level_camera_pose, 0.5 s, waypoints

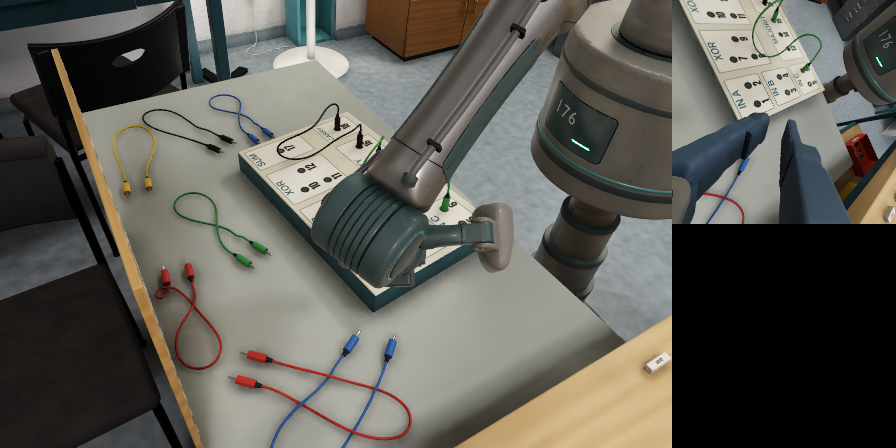R 113 489 449, 31 75 58, 95 -27 -15, 20. Base. Camera 1402, 2 70 72, 100 -3 0
R528622362531575558595473485020 B500500500

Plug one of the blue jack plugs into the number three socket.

R528622363531575558595473485020 B530532500
